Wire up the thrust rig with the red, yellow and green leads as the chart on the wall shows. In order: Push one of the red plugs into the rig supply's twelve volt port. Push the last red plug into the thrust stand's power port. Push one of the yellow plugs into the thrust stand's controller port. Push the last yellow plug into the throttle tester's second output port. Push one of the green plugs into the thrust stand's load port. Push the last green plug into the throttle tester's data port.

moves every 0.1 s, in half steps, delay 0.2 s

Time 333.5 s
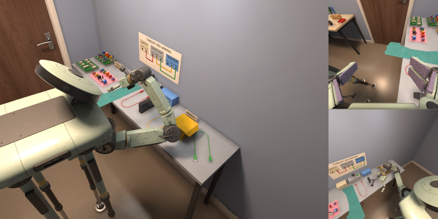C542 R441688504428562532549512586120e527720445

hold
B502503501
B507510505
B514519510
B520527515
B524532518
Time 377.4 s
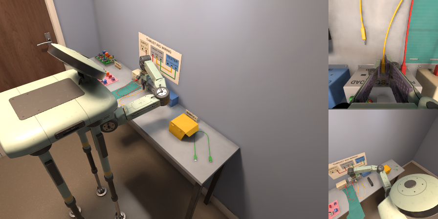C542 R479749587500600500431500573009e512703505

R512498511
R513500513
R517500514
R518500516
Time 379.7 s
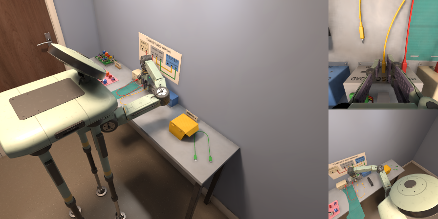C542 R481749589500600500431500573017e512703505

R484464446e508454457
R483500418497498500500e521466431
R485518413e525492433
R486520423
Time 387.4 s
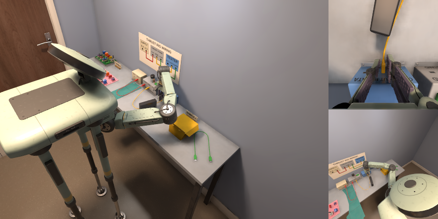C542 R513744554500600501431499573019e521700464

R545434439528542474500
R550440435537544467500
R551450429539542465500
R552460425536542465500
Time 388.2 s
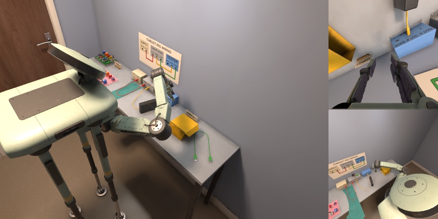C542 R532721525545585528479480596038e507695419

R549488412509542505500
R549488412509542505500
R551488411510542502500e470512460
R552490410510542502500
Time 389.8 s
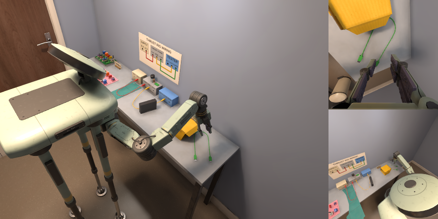C542 R578726449520598498592482535038e497696405

R531570459503538516500
R526562468500532503500
R518546477499522498500
R511532485499516498500
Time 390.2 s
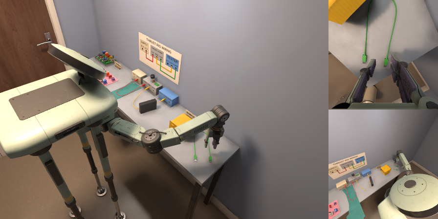C542 R586740438499600501600501505038e503701411

R506518492
hold
hold
hold
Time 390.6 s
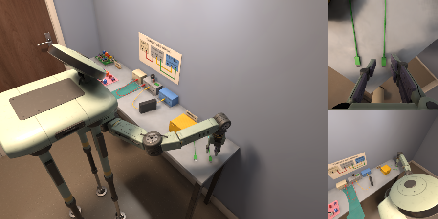C542 R588746435499600500600501495038e503703410

hold
R503526497500502500492
R503550495
R502554496
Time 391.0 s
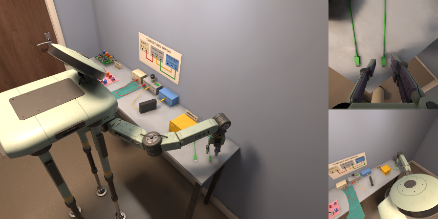C542 R588746435500600500600500495038e503703410

R500538500
R500522500
hold
hold
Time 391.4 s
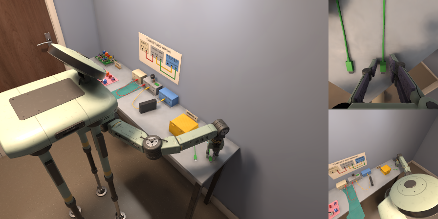C542 R588756435500600500600500494030e503708409

R500500500500500500470
hold
hold
hold
hold
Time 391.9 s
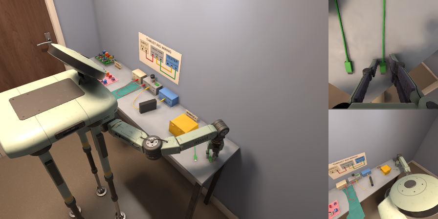C542 R588757435500600500600500494027e503708409

hold
hold
hold
hold
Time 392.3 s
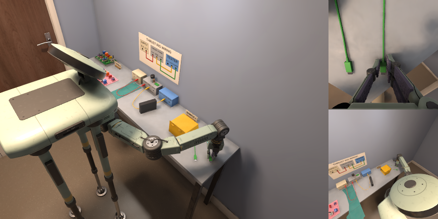C542 R588757435500600500600500494015e503708409

hold
R499466498
R497428497500498497500
R495398494498494486500
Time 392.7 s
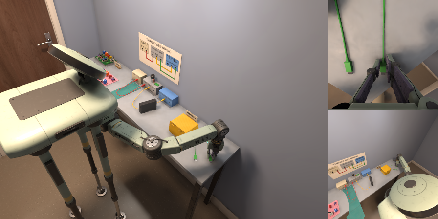C542 R588757435500600500600500494015e503708409

R492390491494490474500
R490384488490488459500
R490382488486488449500
R490382488484488446500
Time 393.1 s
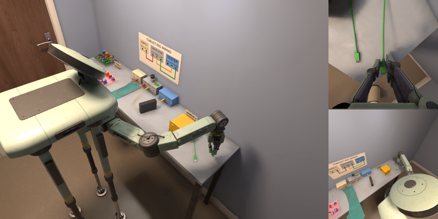C542 R588737433510599498599489498015e498699406

R490384488482488447500
R486382486486486452500e432476463
R480378483491484458500
R477382482496480464500
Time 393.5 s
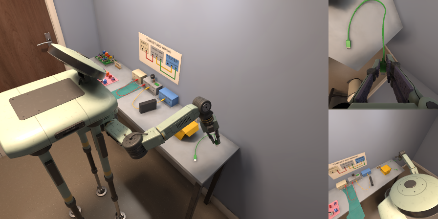C542 R585708430553584488585448513015e478687393

R476380486497474466500
R477380491494466468500
R478380492490458466500
R478382495489456465500
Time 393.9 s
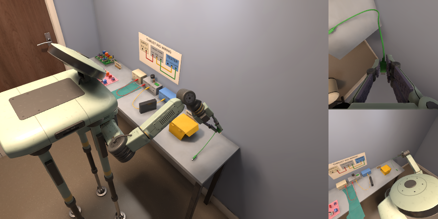C542 R580684427573568495567430526015e468686388

R477382498489458465500
R477378501484460462500
R478380502478466461500
R480378504470474460500
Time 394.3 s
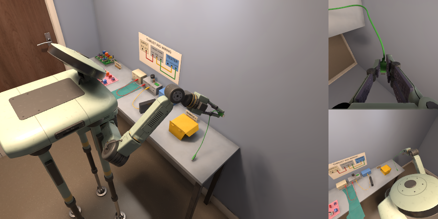C542 R574654426588545518530420551015e464690385

R481376505464482460500
R484380506461488459500
R485378507458490459500
R480384517457492460500e536478527
